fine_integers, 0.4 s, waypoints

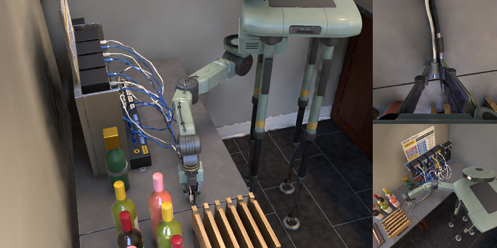R 380 665 805, -1 4 -100, -98 -19 1, 20. Base. Camera 268 1637 1924, 10 -78 -62, -99 -10 -3
37953,66461,80516,-24096,19856,502,2014,0,0,0

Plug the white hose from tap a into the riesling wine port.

38317,64891,80116,-23887,19984,552,2018,-77,24,0
